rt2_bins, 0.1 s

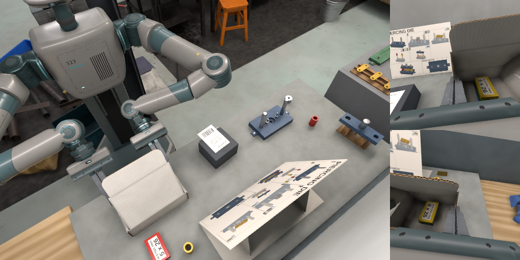R 652 -132 135, 73 3 -68, 4 -100 -1, 2. L 644 76 115, 91 6 -40, 7 -100 1, 2. Base. Camera 1036 -3 905, -51 25 -82, 51 86 -5

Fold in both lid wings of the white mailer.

0 128 128 128 128 128 128 255 128 128 128 128 128 128 255 128 128 128
